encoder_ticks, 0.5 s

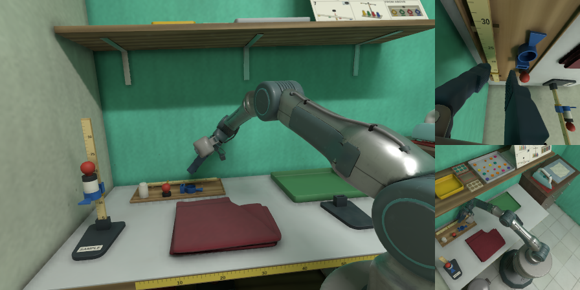R joints 1 62 51 47 66 -83, 805 159 885, 13 67 -73, -90 39 19, 33. Torso joints 96. Base. Camera -111 369 1196, 92 -34 -21, -35 -93 -4
2054,2754,2624,2585,2804,1108,33,96,0,0,2048

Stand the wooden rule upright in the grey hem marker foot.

2072,2783,2621,2681,2788,880,33,96,0,0,2048
